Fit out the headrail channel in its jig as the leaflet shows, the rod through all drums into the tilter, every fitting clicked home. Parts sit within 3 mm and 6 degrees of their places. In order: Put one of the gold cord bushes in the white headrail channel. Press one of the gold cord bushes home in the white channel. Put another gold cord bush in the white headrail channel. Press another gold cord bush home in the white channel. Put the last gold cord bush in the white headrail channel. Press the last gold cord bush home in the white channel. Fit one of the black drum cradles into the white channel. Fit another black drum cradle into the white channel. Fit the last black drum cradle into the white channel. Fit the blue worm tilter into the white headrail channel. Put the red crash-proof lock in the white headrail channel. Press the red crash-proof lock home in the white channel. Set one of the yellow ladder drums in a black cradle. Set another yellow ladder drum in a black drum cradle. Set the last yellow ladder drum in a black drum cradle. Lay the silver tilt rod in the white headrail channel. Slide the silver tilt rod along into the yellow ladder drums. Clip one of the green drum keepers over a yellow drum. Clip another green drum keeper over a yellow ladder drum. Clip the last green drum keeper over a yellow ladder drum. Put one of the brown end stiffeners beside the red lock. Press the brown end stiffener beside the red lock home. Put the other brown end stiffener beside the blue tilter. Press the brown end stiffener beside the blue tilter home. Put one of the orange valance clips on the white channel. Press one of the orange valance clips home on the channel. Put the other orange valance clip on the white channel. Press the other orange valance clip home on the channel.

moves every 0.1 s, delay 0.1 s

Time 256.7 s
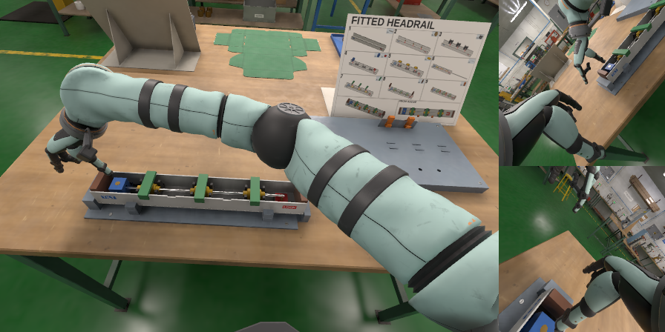C549 R419596326500600500400500504060t513490603i514589604m505536565e514557312 L392583288500600500487500401048t513502604i512420605m505464562e374523195 E482542

R504498500t500507501i499497501
R515496503t500513501i499492501
R529494508500502500500t500515501i499488501e527497515
R544495513499505500500t500512500i500488500
R556496517499508500500t500512500i500488500
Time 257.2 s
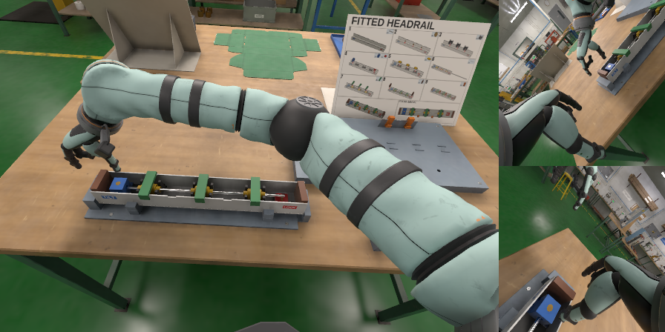C549 R431595330500600501400500508039t513505605i512576605m505537562e527557319 L392583288500600500487500401048t513502604i512420605m505464562e374523195 E482542

R563498519500510500500t500514500i500488500
R565499519500512499500t500514500i500488500
R565499519499513499500t500510500i500488500
R565499520499513499500t500499500i500497500
R565499520499514499500t501509498i501489498m500500499
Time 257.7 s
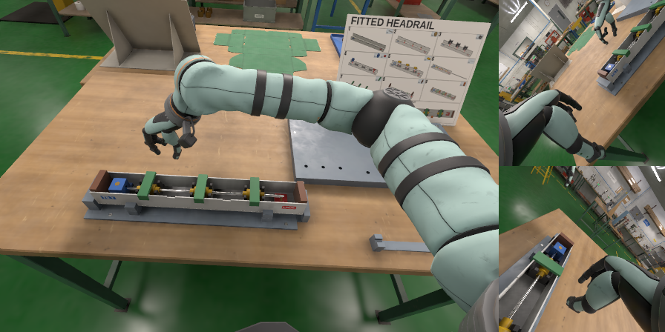C549 R465595341500600501405499530016t513520605i513560605m505537562e561556324 L391583288500600500487500401048t513502604i512420605m505464562e374523195 E482542

R566498520499515499500t500503500i500496500m500500501
R566498520499516500500t501506499i501493499m500499500
R565499520499516500500t501514496i502485496m500500498
R565499520500516499500t500501500i500498500m501500500
R566498520500517499500t499495501i499505501m500500501
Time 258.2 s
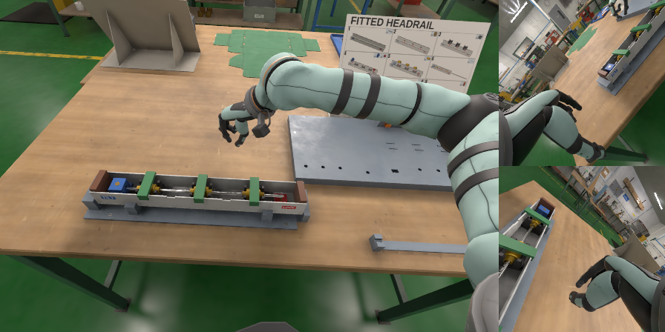C549 R501595352499600501418499557000t514531602i514547603m505537561e591552315 L391583288500600500487500401048t513502604i512420605m505464562e373523195 E482542

R566499520499518499500
R565499520500517499500i499505501
R564499520500517499500
R564498520500517500500
R564498519500517500500
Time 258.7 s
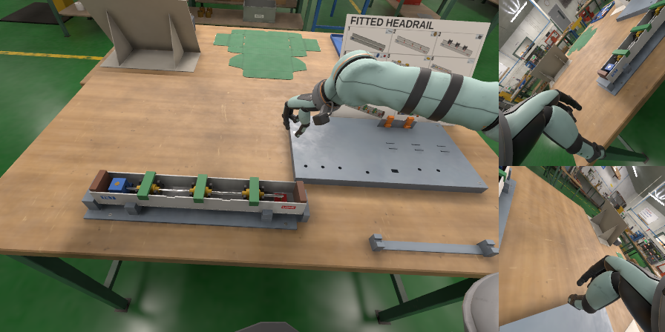C549 R537595364499600500441500581010t513523604i513555605m505536562e610545300 L391583288500600500487500401048t513502604i512420605m505464562e373523195 E482542

R564498519500517499500
R564498520500516499500
R564499520500516499500
R563499519500516500500
R563498519501515500500
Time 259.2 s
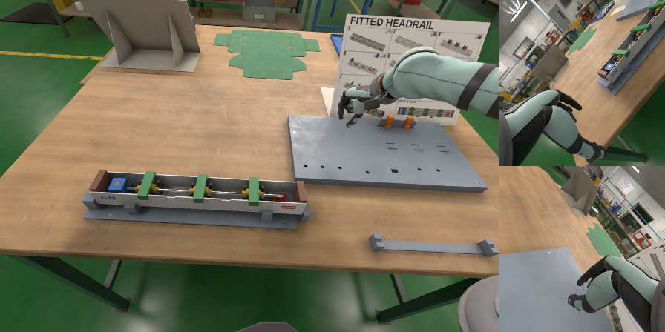C549 R573595375499600499469500595010t513523604i513556605m505536562e617539290 L391583288500600500487500401048t513502604i512420605m505464562e373524195 E482542

R563498519501514499500
R564499519500514499500
R563499520500513499500
R561499519501511499500e494508510
R555501517501510499500
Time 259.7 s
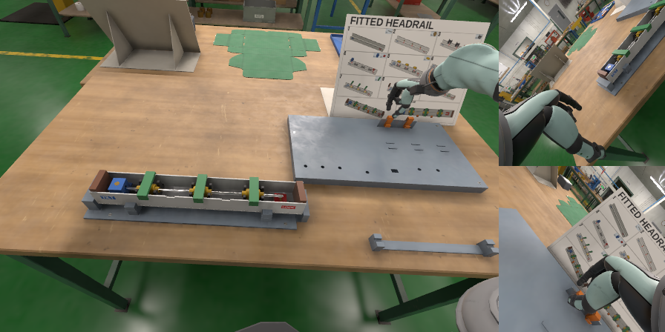C549 R608595386499600500494500600010t513523604i513556605m505536562e617541291 L391583288500600500487500401048t513502604i512420605m505464562e373523195 E482542

R547504515500508499500
R534508510500505499500
R521511506
R510508502501501499500
hold
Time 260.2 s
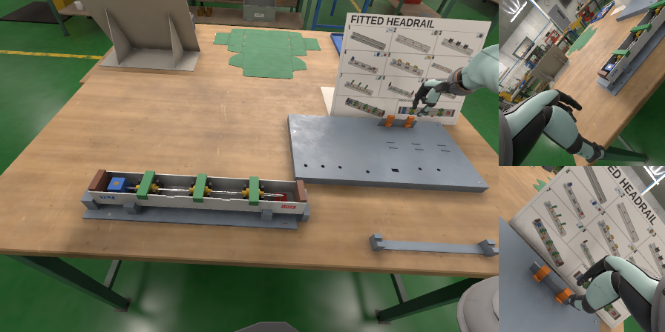C550 R625599391499600500502500600010t513523604i513556605m505536562e613547296 L391582288500600500487500401048t513502604i512420605m505464562e373523194 E482542

hold
hold
hold
hold
R499498500
R498498499
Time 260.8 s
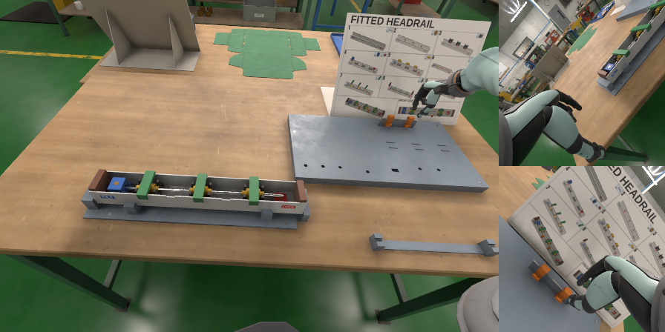C549 R625599392500600500503500600010t513523604i513556605m505536562e613547297 L391582288500600500487500401048t513502604i512420605m505464562e373523195 E482542

hold
hold
hold
hold
Re497492504
Re496487505
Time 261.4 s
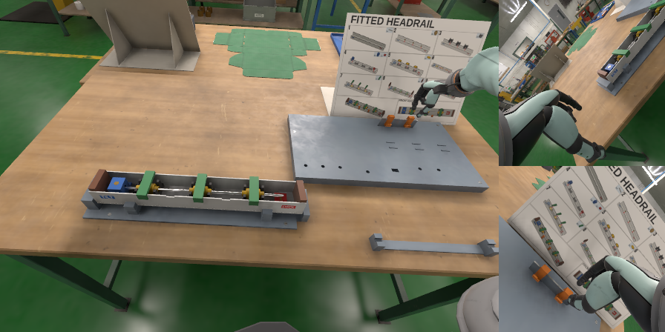C549 R625599392500600500503500600010t513523604i513556605m505536562e613546297 L391583288500600500487500401048t513502604i512420605m505464562e373523195 E482542

Re496489505
Re496491505
Re496490505
hold
Re494493505
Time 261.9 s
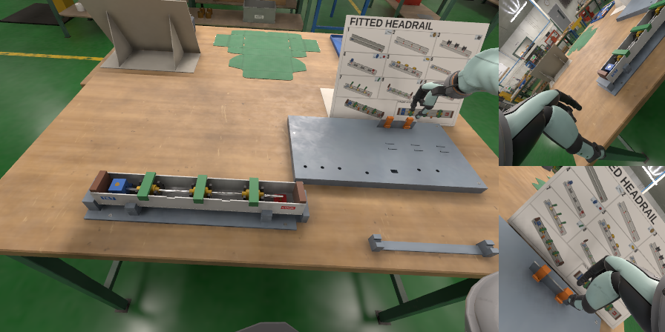C549 R625600392500600500503500600010t513523604i513556605m505536562e611541298 L391583288500600500487500401048t513502604i512420605m505464562e373524195 E482542

Re494494505
Re494493506
Re494493506
Re494493506
Re494493506
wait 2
R499505499
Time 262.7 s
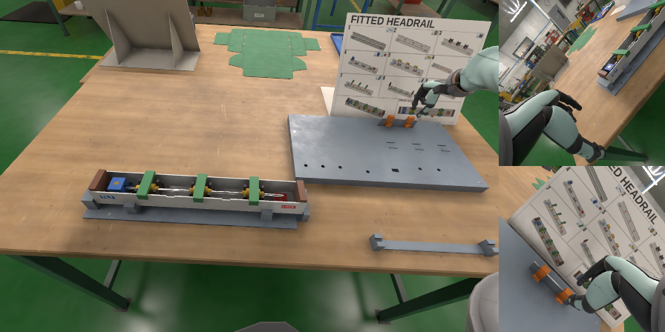C550 R625599392500600500503500600010t513523604i513556605m505536562e611540298 L391582288500600500487500401048t513502604i512420605m505464562e373523194 E482542

R499511500500501500500
R500512500
R500509499
R500506499
R500503499
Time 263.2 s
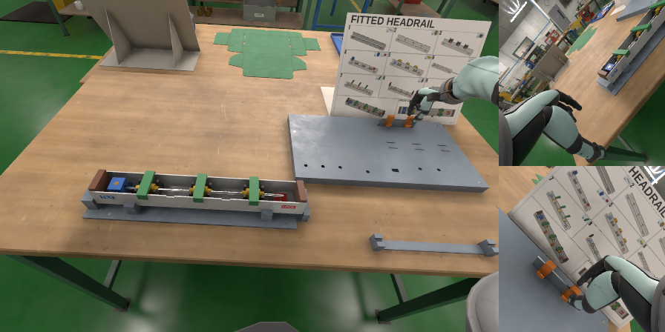C550 R625605392500600500504500600010t513523604i513556605m505536562e610543299 L391582288500600500487500401048t513502604i512420605m505464562e373523194 E482542

R499500498
R499499498
hold
Rt500502500i500498500
Rt500505500i500496500
Ri500495500
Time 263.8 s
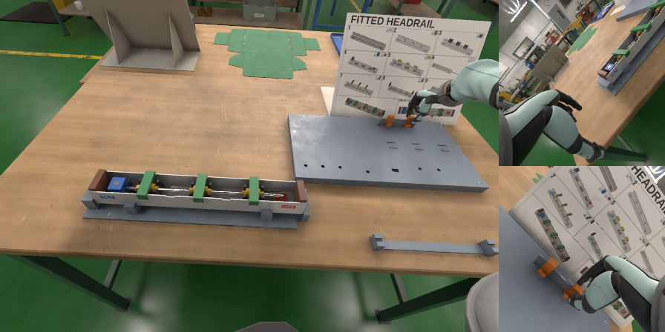C550 R625606392500600500504500600009t513524604i513555605m505536562e610544299 L391582288500600500487500401048t513502604i512420605m505464562e373523194 E482542

Rt500504500i500495500
Rt500503500i501495500
Rt500503500i501495500
Rt500504500
Rt500502499i500497498
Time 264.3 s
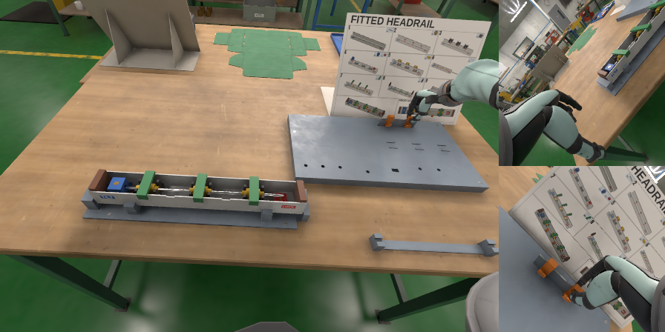C550 R625606392500600500504500600001t513529604i514549606m505536562e610544299 L391582288500600500487500401048t513502604i512420605m505464562e373523194 E482542

Rt501506498i501493497m500500498
Rt501510497i502489496m500500497
Rt501510497
Rm500500497
hold
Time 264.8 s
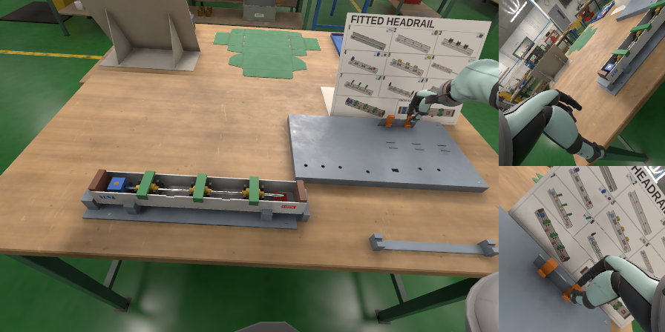C550 R625606392500600500504500600000t513530604i514548605m505537559e610544299 L391582288500600500487500401048t513502604i512420605m505464562e373523194 E482542

Rm500500497
R500499499
hold
Rm500500498
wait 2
R499486498m500500498
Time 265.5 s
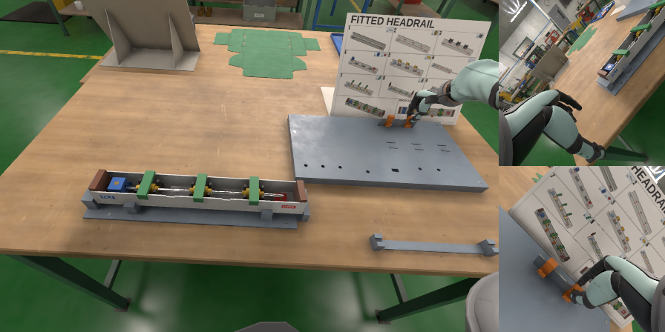C549 R625606392500600500504500600000t513530604i514548605m505537555e610544300 L391582288500600500487500401048t513502604i512420605m505464562e373523194 E482542

R497472497
R487464491
R474463484m500501499
R459474475
R447488469
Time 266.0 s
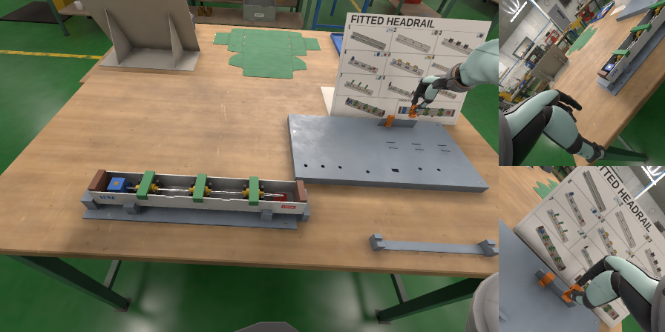C550 R616591387500600501504499600000t513530604i514548605m505537553e616532290 L391582288500600500487500401048t513502604i512420605m505464562e373523194 E482542

R442496466
R441498466
R441499466
R442499466
R442499466
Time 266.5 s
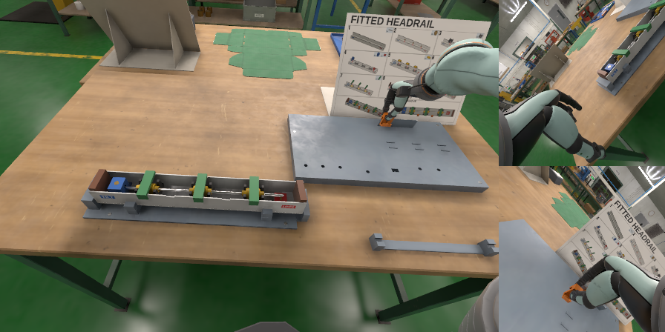C549 R585590369501600501504499600000t513530604i514548605m505538553e619528282 L391582288500600500487500401048t513502604i512420605m505464562e373523195 E482542

R441499466
R441500466e490499517
R441499466t502510497
R441499466
R442500466
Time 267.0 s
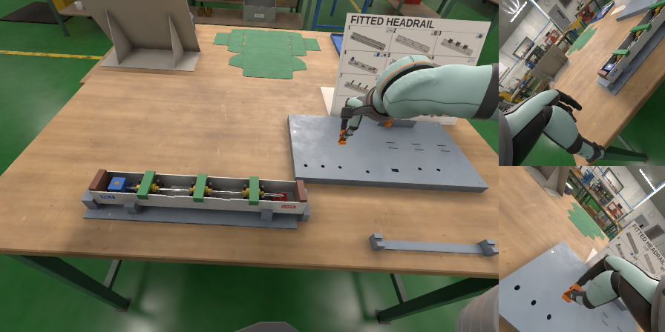C549 R552590351500600501504499600000t513530604i514548605m505538553e613528292 L391583288500600500487500401048t513502604i512420605m505464562e373523195 E482542

R442499466
R442499467499500500500e459497541
R443499467
R443499466
R443499466
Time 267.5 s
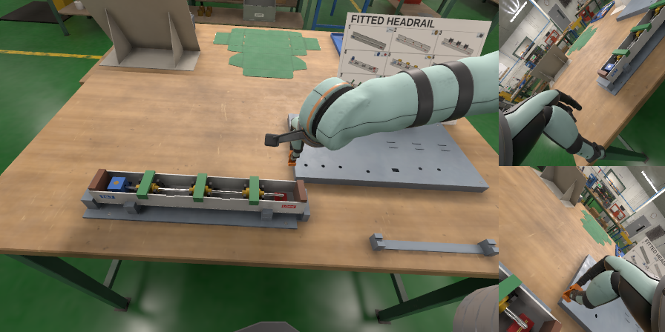C550 R523590334500600500504500600000t513530604i514548605m505538553e595527309 L391582288500600500488500401048t513502604i512420605m505464562e373523194 E482542

R445499468
R452502471
R461505476
R475510484
R487514491
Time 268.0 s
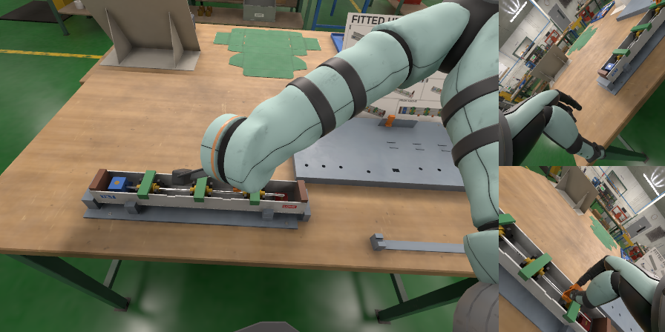C550 R494592317501600500504500600000t513530604i514548605m505538553e556523321 L391582288500600500488500401048t513502604i512420605m505464562e374523194 E482542

R496510496
hold
hold
hold
hold
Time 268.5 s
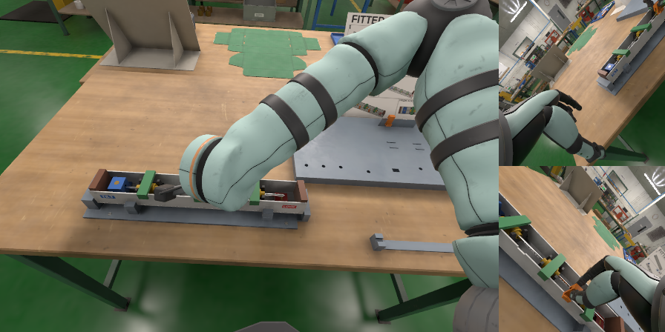C550 R491596316500600500504500600000t513530604i514548605m505538553e553524321 L391582288500600500487500401048t513502604i512420605m505464562e374523194 E482542

hold
R502499499
R503499500
hold
R502498499
hold
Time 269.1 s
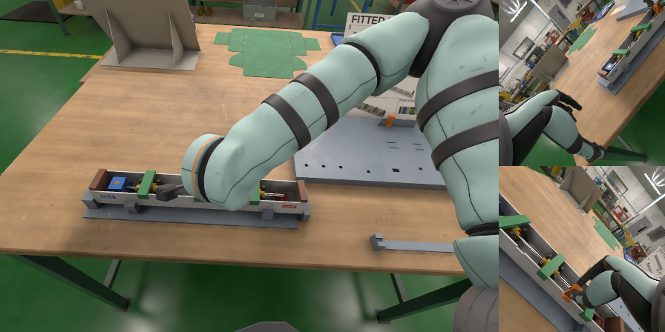C550 R492596316500600500504500600000t513530604i514548605m505538553e554524321 L391582288500600500487500401048t513502604i512420605m505464562e374523194 E482542

Rt503510496
R501500499501502500500
R501501499502505499500
R502503499501505499500
R501504499
R501507500
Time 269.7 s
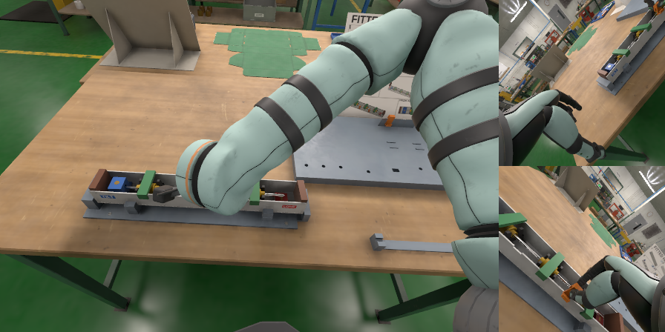C550 R492597316501600501509498600000t515530604i514548605m505538553e551524321 L391582288500600500487500401048t513502604i512420605m505464562e374523194 E482542

R502510500t501509497e496505501
R502510499e493499499
R501508499501500500500e489494497
R501505499e492491497
R501503500e493492497
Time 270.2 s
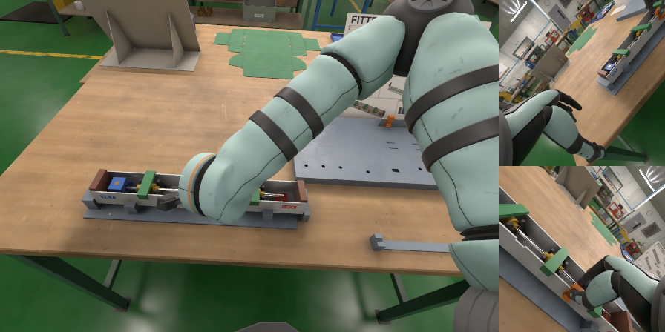C550 R492603316501600502510498600000t514530604i514548605m505538553e547522320 L391582288500600500487500401048t513502604i512420605m505464562e374523194 E482542

R501502500
hold
hold
R501499500t501507498i501493497
R501498499t500503499i500498499
Rt500499500i500501500
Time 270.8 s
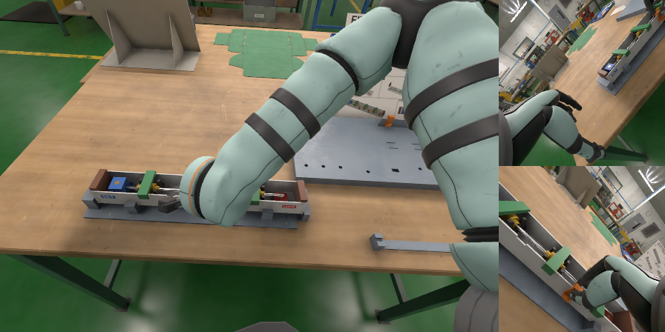C549 R492603316501600502510498600001t514529604i514547605m505538553e546521320 L391583288500600500487500401048t513502604i512420605m505464562e374523195 E482542

Ri500501500
Rt500498500i500502500
R502496499t501498500i500502500
R501489499t501497500i500503500
R501482501t500498500i499504500m500499502
R501487508499497501500t499499500m500500504
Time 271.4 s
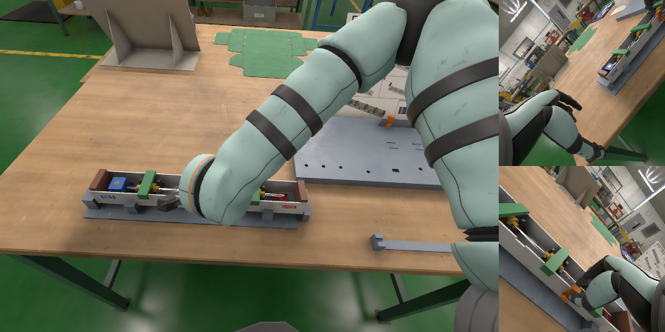C550 R492600316501600502510498600006t515526604i514551605m505538553e547518319 L391583288500600500487500401048t513502604i512420605m505464562e374523194 E482542

R501495513498494501500m500499506
R501500510m500498504
R502503504t499499500m500500505
R501503500500499501500
R500503498m500501503
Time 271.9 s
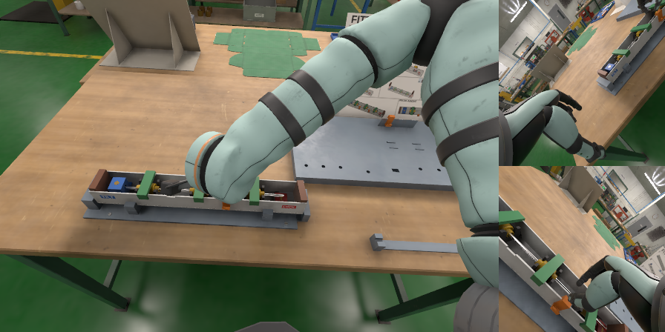C550 R492599320500600500504500600007t513525604i513554605m505536560e552521320 L391582288500600500487500401048t513502604i512420605m505464562e374523194 E482542

R501504499500500500500
R502506500t500499501
R502509500
R502511501
R502512502t500497502
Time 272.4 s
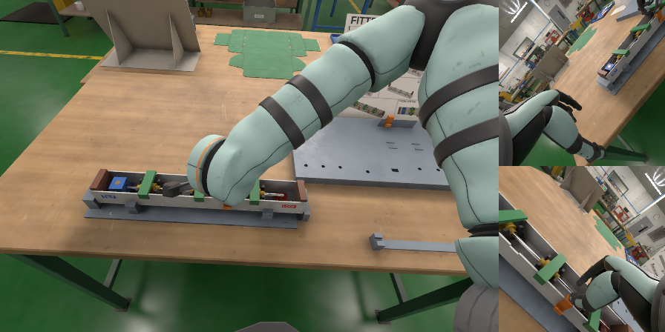C549 R491601321500600500503500600006t513527603i513554605m505537562e552522321 L391583288500600500487500401048t513502604i512420605m505464562e374523196 E482542

R502511502t500496502
R503507501
R503502501t501495502
R503498500
R502495499t500496501
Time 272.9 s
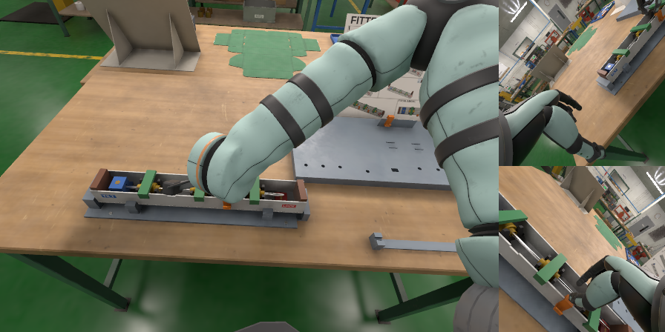C549 R492600321500600499503501600008t513525605i513554605m505537562e553521321 L391583288500600500487500401048t513502604i512420605m505464562e374524195 E482542

R502491498
R501488497t500500499
R501491498t500502499
hold
hold
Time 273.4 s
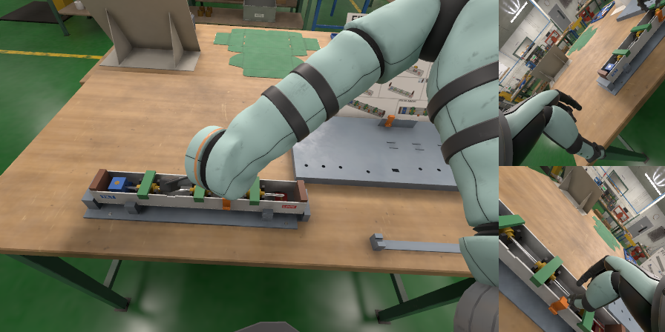C549 R492597320500600500503500600009t513523605i513554605m505537562e553518320 L391582288500600500487500401048t513502604i512420605m505464562e374523195 E482542

hold
R512495506t500499500i500501500
R524492513
R538494520
R549497528
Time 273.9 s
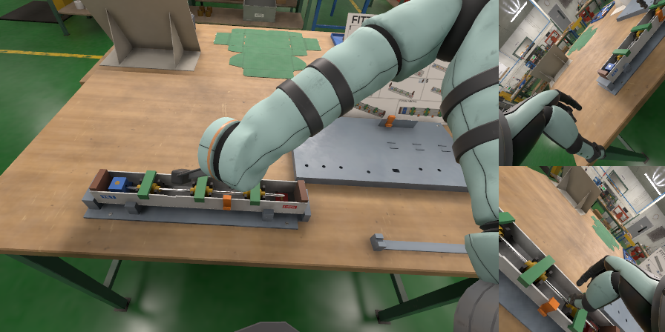C549 R497595323500600500503500600009t513523604i513555605m505537562e561518319 L392583288500600500487500401048t513502604i512420605m505464562e374523194 E482542

R555499532i499501500
R557499533
R556499533
R557499533
R557498533
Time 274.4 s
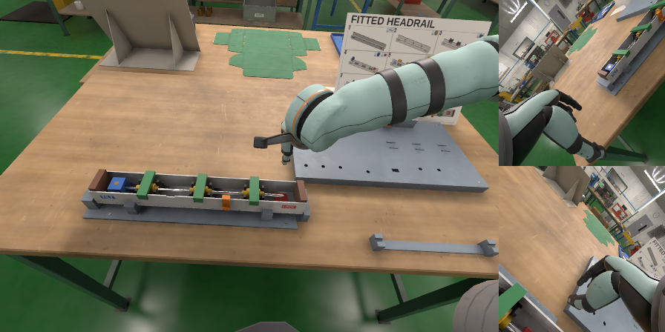C550 R529595343500600500503500600010t513523604i513556605m505537562e600525305 L391582288500600500487500401048t513502604i512420605m505464562e373523194 E482542

R557498533
R557499533
R557499533
R557499533
R556498533
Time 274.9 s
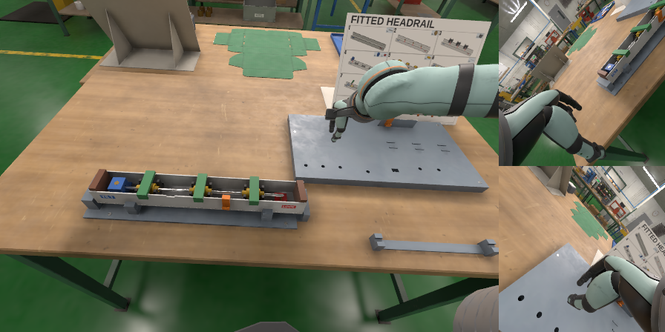C549 R561595362500600499504501600010t513523604i513556605m505537562e614527291 L391582288500600500487500401048t513502604i512420605m505464562e373523195 E482542

R556498533
R556499533
R556499533e496502507
R554499533501501500500
R548500530
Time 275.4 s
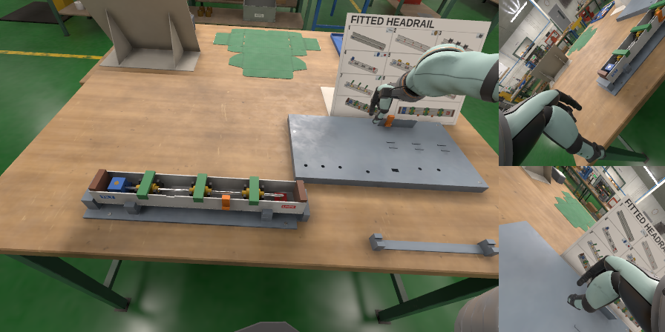C549 R592595382500600499504501600010t513523604i513556605m505537562e614529292 L391583288500600500487500401048t513502604i512420605m505464562e373523195 E482542

R541503525
R530508518
R518511511
R508508505
hold
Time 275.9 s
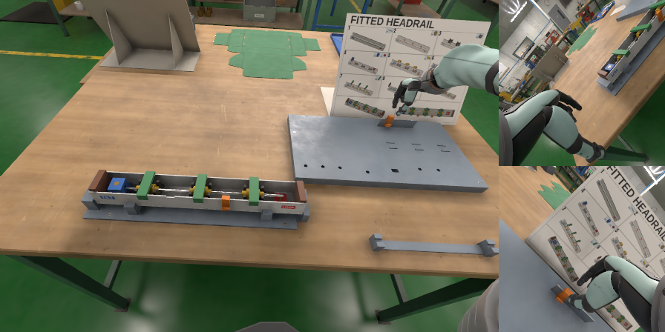C549 R610599392500600500504500600010t513523604i513556605m505537562e610536298 L391583288500600500487500401048t513502604i512420605m505464562e373523194 E482542

hold
hold
hold
hold
R498498499
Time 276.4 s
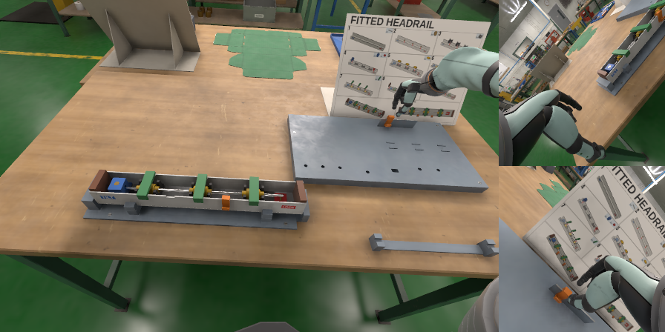C549 R610599393500600500504500600010t513523604i513556605m505537562e610536298 L391583288500600500487500401048t513502604i512420605m505464562e373523195 E482542

R497498499
hold
hold
hold
R500505499
R500511499
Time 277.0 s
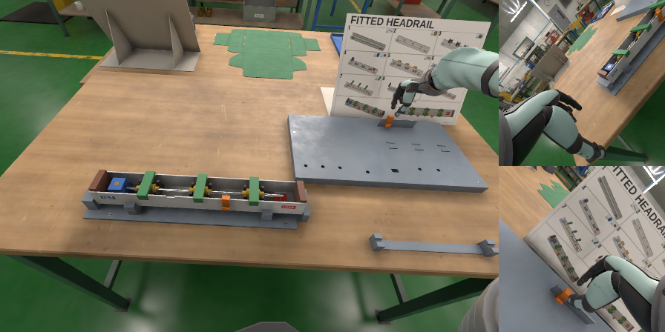C549 R610600393500600500504500600010t513523604i513556605m505537562e610536299 L391583288500600500487500401048t513502604i512420605m505464562e373523195 E482542

R500512499
R499509499
R499506498
R500503498
R500501499
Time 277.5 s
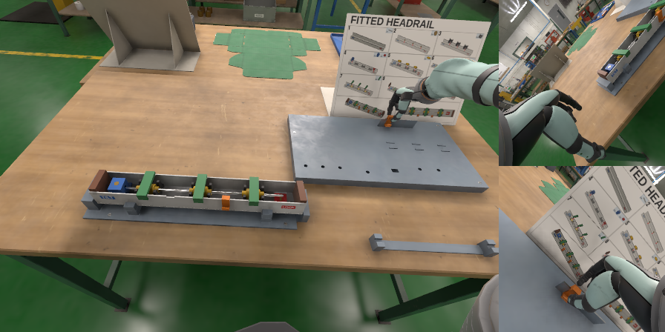C549 R610606392500600500504500600010t513523604i513556605m505537562e609538299 L391583288500600500487500401048t513502604i512420605m505464562e373523194 E482542

R500499499
hold
Rt500503500i500497500
Rt500505500i501495500
Rt500505500i501495500
Rt500505500i501495500
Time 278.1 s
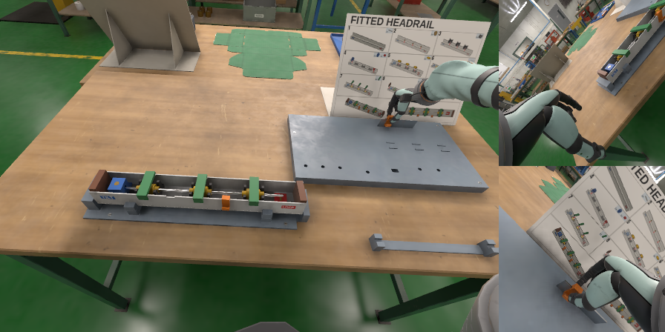C549 R610606393500600500504500600004t513527605i513552605m505537562e609538300 L391583288500600500487500401048t513502604i512420605m505464562e373523195 E482542

Rt500504500i500495500
Rt500504500i500495500
Rt500502499i500497499
Rt500506498i501494498m500500499
Rt501510496i502490496m500500497
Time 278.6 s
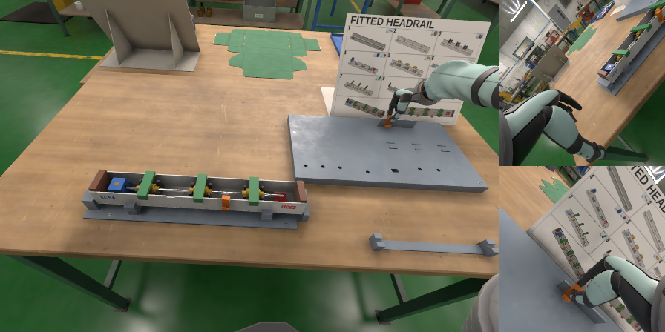C549 R610606393500600500504500600001t513529605i513548606m505537562e609538300 L391583288500600500487500401048t513502604i512420605m505464562e373523195 E482542

Rt501511496i502490496
Rt501511497i502489496m500500497
Rt501511497m500500497
hold
Rm500500497
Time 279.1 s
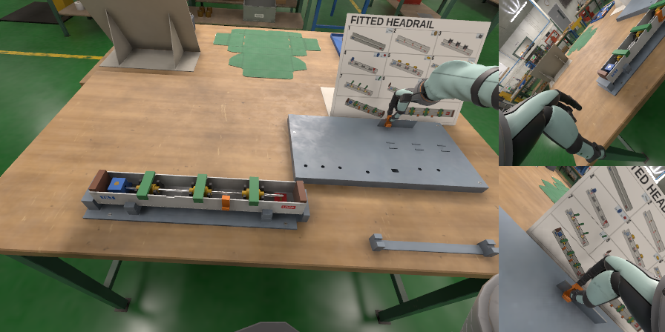C549 R610606393500600500504500600000t513531604i514548605m505537557e609538300 L391583288500600500487500401048t513502604i512420605m505464562e373523195 E482542

R500499499
hold
Rm500500498
hold
hold
Rm500501498
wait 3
R500486498
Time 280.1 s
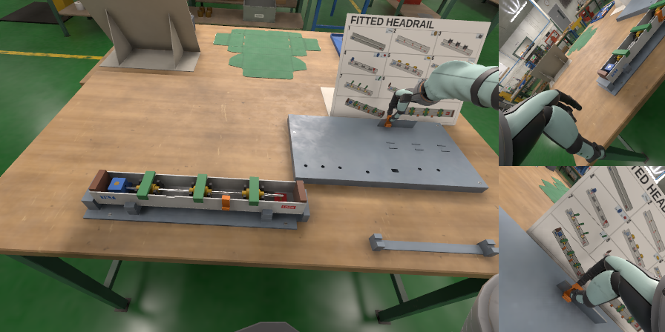C549 R610606393500600500504500600000t513531604i514548605m506538552e609538300 L391583288500600500487500401048t513502604i512420605m505464562e373523195 E482542

R498473497
R488465492
R474463486
R459474478e506481485
R447488471e505486488
